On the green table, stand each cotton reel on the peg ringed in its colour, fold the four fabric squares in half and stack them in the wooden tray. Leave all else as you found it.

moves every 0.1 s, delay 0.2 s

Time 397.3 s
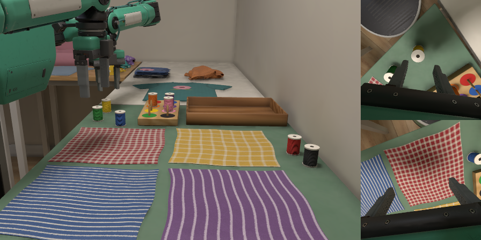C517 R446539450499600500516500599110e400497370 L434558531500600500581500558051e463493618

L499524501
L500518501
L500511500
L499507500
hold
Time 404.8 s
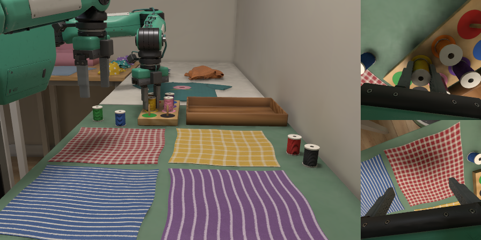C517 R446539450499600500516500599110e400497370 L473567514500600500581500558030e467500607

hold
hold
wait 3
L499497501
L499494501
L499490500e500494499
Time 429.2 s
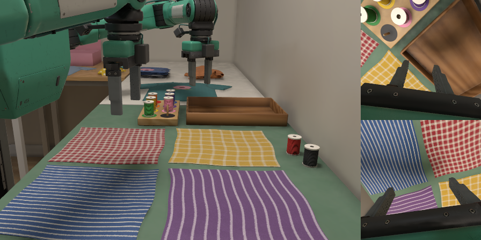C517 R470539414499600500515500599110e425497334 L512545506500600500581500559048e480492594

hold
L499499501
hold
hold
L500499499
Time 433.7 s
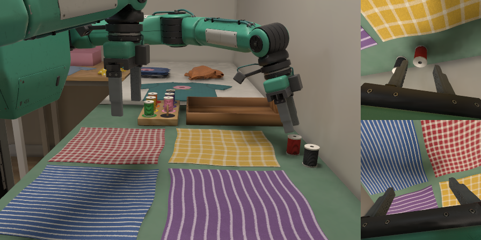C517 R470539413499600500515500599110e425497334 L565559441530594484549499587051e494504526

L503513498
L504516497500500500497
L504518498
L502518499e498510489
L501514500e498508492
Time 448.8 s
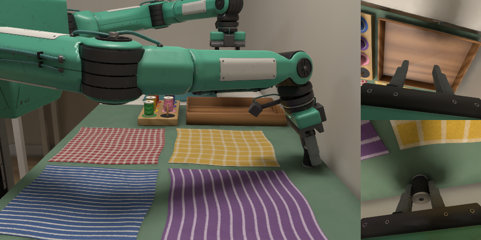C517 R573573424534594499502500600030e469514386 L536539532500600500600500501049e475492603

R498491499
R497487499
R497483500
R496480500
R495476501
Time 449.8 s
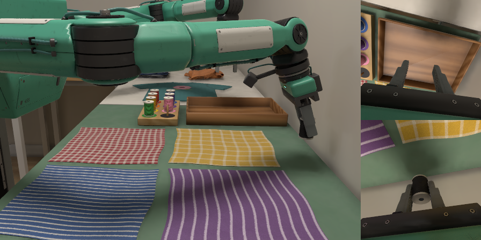C517 R568554427534594498505500600030e468505381 L536539532500600500600500501049e474492603

R472496523500508501500
R472497523500507501500
R472498523500507500500
R471498523500507500500
R471498524500507500500
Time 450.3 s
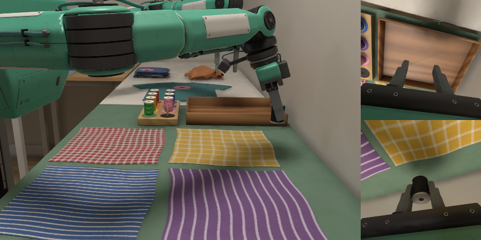C517 R555551439534594494518500598030e467502379 L536539532500600500600500501049e474492603

R472498524500507500500
R472498524500508500500
R472497523500508501500
R472498523500507501500
R472498523501507500500
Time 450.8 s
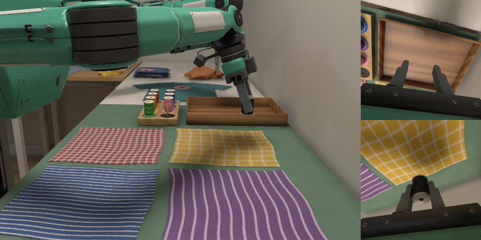C517 R539551453533594489532500595030e467500382 L536539532500600500600500501049e474492603

R471498523501507500500
R471497523500507500500
R472497523500508500500
R472498524500508500500
R472498523500507500500
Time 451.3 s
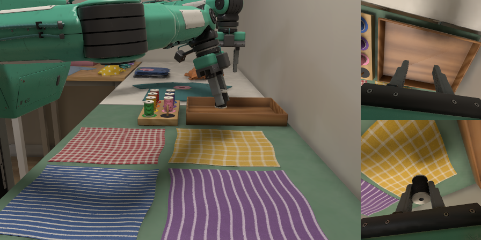C517 R524550466531594485545500589030e470499388 L536539532500600500600500501049e475492603

R471498523500507500500
R472498523500507501500
R472498524500507501500e504493524
R472497524500508500500e502484523
R471497523500507500500e502487525
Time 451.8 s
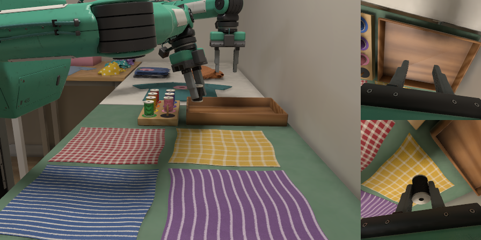C517 R509549480528594480557500582030e473498399 L536539532500600500600500501049e475492603

R472498522501506500500e500482522
R475499520501506500500e499482521
R478498517500506500500
R480499516500506500500
R484502513500504500500
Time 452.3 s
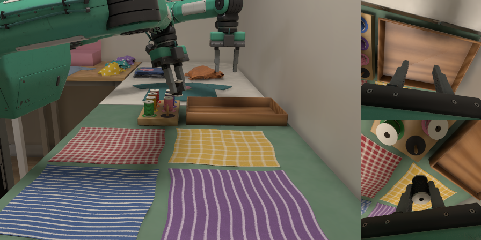C517 R495548492525594477568500574030e473488411 L536539532500600500600500501049e475492603

R487504510500503500500e500498513
R491507506e499494509
R495509503501501500500e498492505
R498507500e499497502
R499504499e501504500
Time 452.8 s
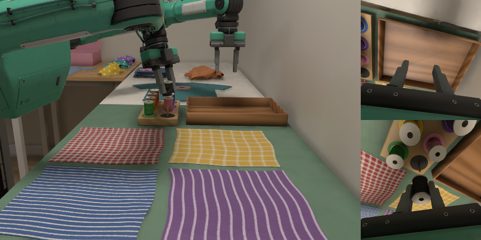C517 R488551498524594475572500569030e473487420 L536539532500600500600500501049e475492603

Re501503500
hold
R499499499
hold
hold
hold
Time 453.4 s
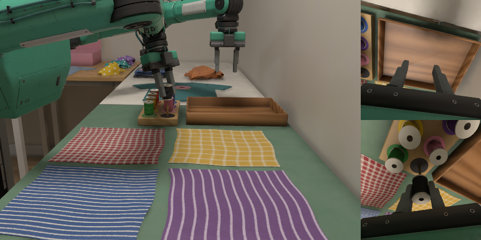C517 R488553498524594475572500569030e473486420 L536539532500600500600500501049e475492603

R499500499
R499502499
R500503499
R500503499
R500504499
R499505499
R499505500
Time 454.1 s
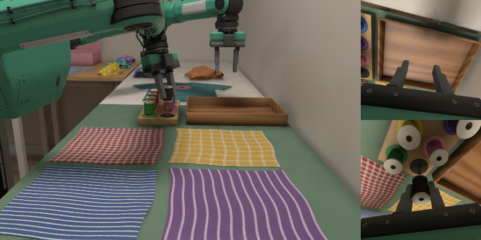C517 R488555498524594476572500569030e473487420 L536539532500600500600500501049e475492603

R499504500
R499504499
R499505499
R499505499
R499504499
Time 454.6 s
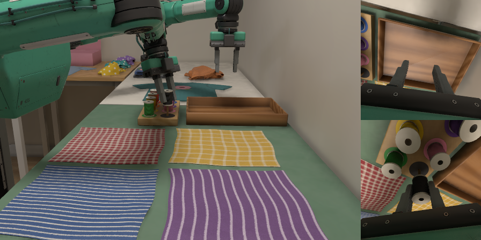C517 R488558498524594475572500569030e474488420 L536539532500600500600500501049e475492603

R499504499
R499505500
R499505500
R499504499
R499504499
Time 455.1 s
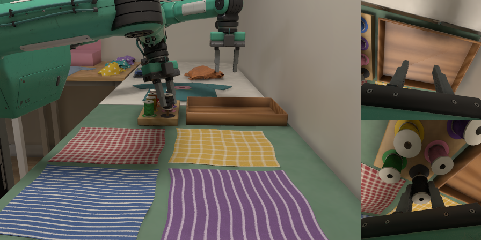C517 R489561498524594476572500569030e474490421 L536539532500600500600500501049e475492603

R499505499
R499505499
R499504499
R499504500
R499504500
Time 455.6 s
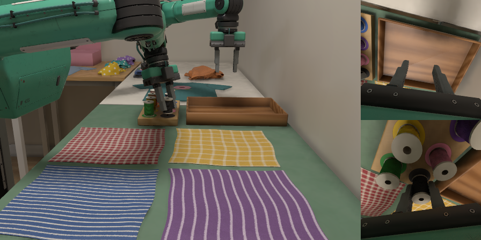C517 R489564498524594475572500569030e474492421 L536539532500600500600500501049e475492603

R499503499
R499501499
R499500499
hold
hold
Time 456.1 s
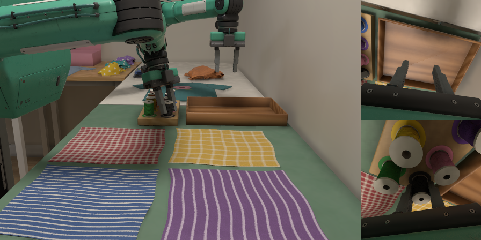C517 R489566498524594476572500569030e474493421 L536539532500600500600500501049e475492603

R499499499500500500516
hold
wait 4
R499498500
R499495500
R499491499
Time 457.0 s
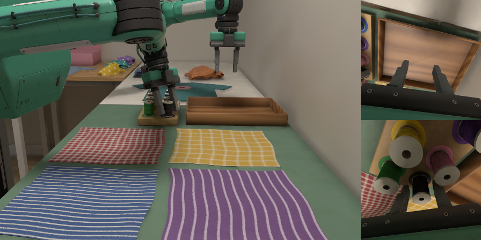C517 R489566498524594475572500569046e474493421 L536539532500600500600500501049e475492603

R499488499
R498484499
R499480499
R499475499
R500473497500501500500
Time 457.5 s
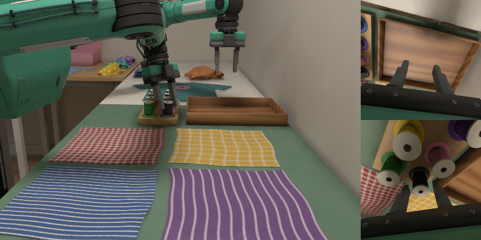C517 R488561498523594476572500569046e474490421 L536539532500600500600500501049e475492603

R504477489501503500500
R507483482502506501500
R510493476503508501500 L499499497
R511500474504508501500 L498500496
R511502473504508502500 L498501493500501500500
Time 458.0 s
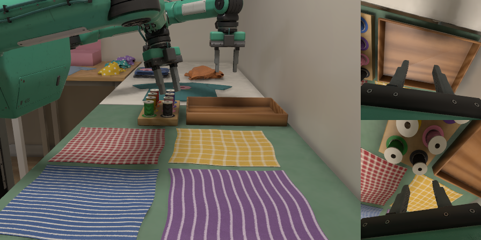C517 R490549494522595476576499565046e473484415 L536539532500600500600500501049e475492603

R512502473503509502503 L497502489
R512503472503509501500 L497503486
R512503472504509501500 L496504483500501500503
R512502473504509501500 L495505478
R512502473503508501500 L495506475e510500485
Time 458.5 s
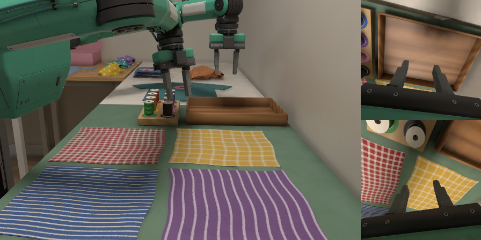C517 R497550479515597479585498552049e471487400 L535541528500600500600500501049e476493601

R512503473503508501500 L495507474500501500500e511500483
R512503473504509501500 L494507473e511500482
R512502473504509501500 L494507472500501500500
R512502472503509501503 L495507473
R511502473503508501500 L495507473500501500500
